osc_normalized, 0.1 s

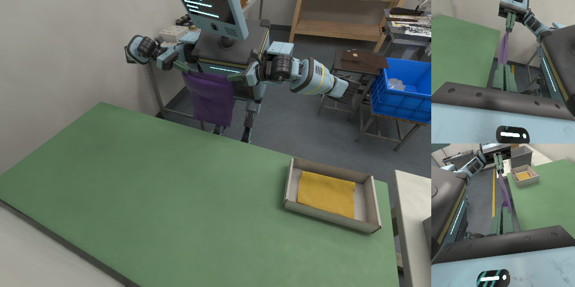R 371 -107 310, 0 94 -35, 100 0 1, 3. L 376 110 312, 1 -94 -35, -100 -1 1, 2. Base. Camera 1100 394 751, -60 -31 -73, -41 91 -5

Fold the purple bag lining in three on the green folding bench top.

[-0.035, -0.001, -0.102, -0.002, 0.013, -0.003, 0.90, -0.035, 0.001, -0.098, 0.003, 0.005, 0.003, 0.91, 0.000, 0.000, 0.000]
